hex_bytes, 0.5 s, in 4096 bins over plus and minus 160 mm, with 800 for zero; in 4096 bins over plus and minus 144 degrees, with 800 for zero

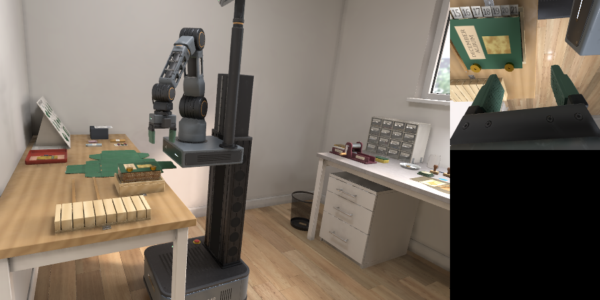R -238 256 1174, -1 100 -1, 82 1 57, 75. Base. Camera 460, 2 23 97, 100 -8 0

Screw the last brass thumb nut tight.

86789B7648017FA78932D800800800
